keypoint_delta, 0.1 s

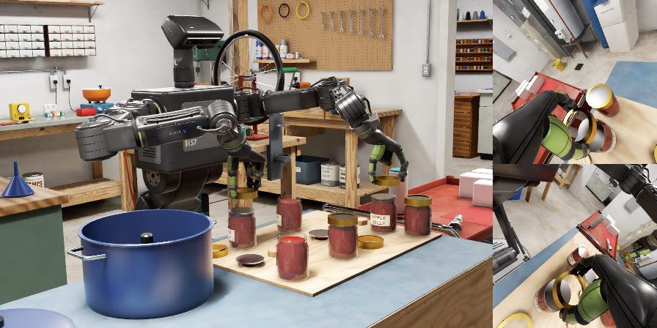R -15 347 1581, 0 100 0, 55 0 83, 65, tips 15 6 125, 24 87 126, 6 86 125, -11 42 56, -22 42 51. L 374 348 1703, -1 100 0, -96 -1 -28, 66, tips 15 -7 125, 24 -87 125, 6 -87 126, -10 -42 56, -22 -42 51. Base. Camera 1383, 0 17 98, 100 3 0

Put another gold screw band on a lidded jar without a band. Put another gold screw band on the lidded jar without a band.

R498505501508499513492499488t501509500i500494500m500495499r500500500l500500500 L497504500514499503485499495t500491500i499504500m500504500r500500500l501501500 B500500500
